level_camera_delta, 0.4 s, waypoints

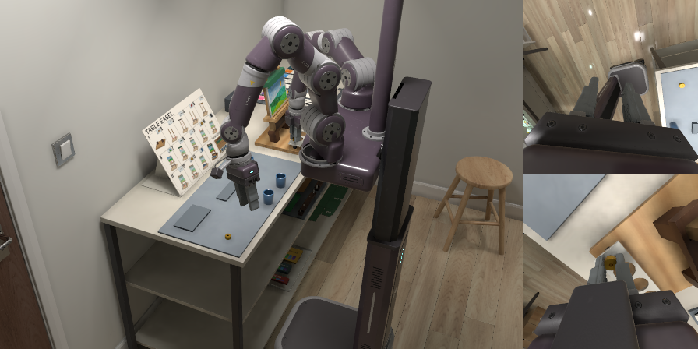R 150 1242 2141, -1 100 0, -60 -1 80, 20. L -34 952 1274, 19 96 -19, -57 27 78, 40. Base. Camera 2112, 0 56 83, 100 0 0

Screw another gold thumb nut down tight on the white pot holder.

R500506500500500500481 L500500500 B500500500
